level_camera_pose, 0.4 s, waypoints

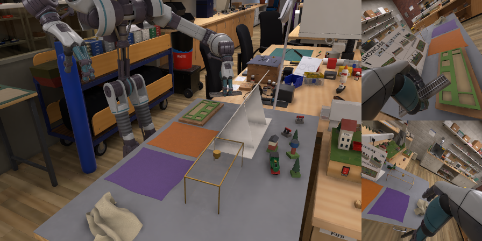R -361 253 929, 0 100 0, 75 0 -66, 119, tips 21 -14 152, 30 130 154, 6 130 155. L 239 555 1509, 0 100 0, -7 0 100, 33, tips 22 -30 153, 30 -84 154, 6 -83 155. Base. Camera 1506, -1 44 90, 100 3 0
R410563482500600500575500434119t500500500i500500500m500500500 L560639627500600500493500600033t500500500i500500500m500500500 B500500500

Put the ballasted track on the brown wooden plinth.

L540640622500600500449500586019t499490498i500504499m500506498
